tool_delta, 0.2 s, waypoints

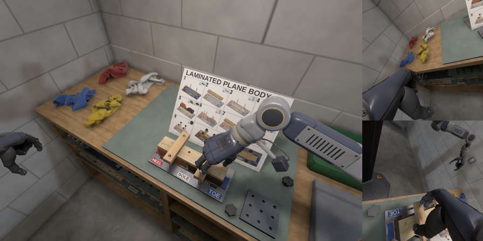R 106 479 266, 3 99 14, -97 6 -24, 52, tips 15 14 125, 23 80 125, 6 80 125, -10 41 66, -21 39 60. L -458 459 279, 0 100 0, 0 0 -100, 44, tips 15 -6 124, 15 -87 125, 6 -44 74, -10 -40 66, -21 -39 59. Base. Head 0 46. Camera 641, 0 72 69, 100 0 0

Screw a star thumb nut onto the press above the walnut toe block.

R542486529497506481501t500500500i500500500m500500500r500500500l500500500 L500500500i500500500m500500500r500500500l500500500 B500500500
